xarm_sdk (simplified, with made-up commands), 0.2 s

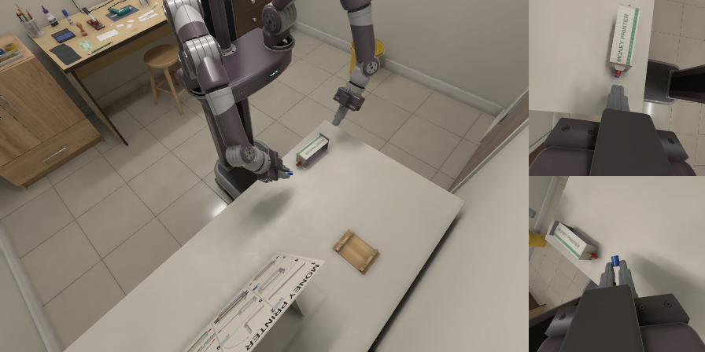R 468 -180 95, 22 57 -79, 69 -66 -28, 12. L 438 129 96, -1 -50 -86, -100 0 1, 0. Base. Camera 832 -545 863, -44 33 -83, 67 74 -6
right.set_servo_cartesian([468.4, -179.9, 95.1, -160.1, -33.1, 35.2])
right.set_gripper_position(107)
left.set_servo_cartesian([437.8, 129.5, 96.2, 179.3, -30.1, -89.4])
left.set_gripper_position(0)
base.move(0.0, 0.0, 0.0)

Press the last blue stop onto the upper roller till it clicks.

right.set_servo_cartesian([458.9, -156.5, 97.6, -168.5, -33.6, 56.3])
right.set_gripper_position(0)
left.set_servo_cartesian([437.7, 129.4, 97.8, 179.4, -30.2, -89.5])
